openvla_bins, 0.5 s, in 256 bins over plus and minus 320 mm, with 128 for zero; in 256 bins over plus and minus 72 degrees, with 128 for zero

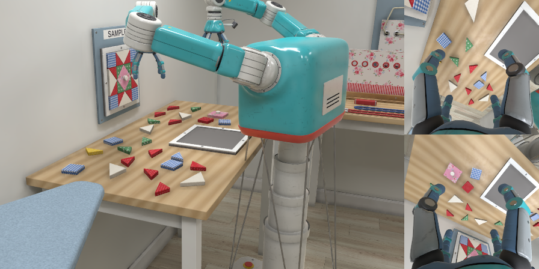R 50 -354 1807, -1 95 30, -54 25 -80, 119, tips 0 -66 124, 66 0 124, 0 66 124, -66 0 124. L -193 -219 1533, -1 95 30, 55 -25 80, 119, tips 0 66 124, 66 0 124, 0 -66 124, -66 0 124. Base. Camera 535, 1 -95 -31

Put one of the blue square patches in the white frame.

138 173 140 128 92 116 175 128 131 128 122 128 128 128 122 128 134 128 128 102 155 107 128 111 122 176 128 125 128 122 128 128 128 134 128 134 128 128 126 128 129
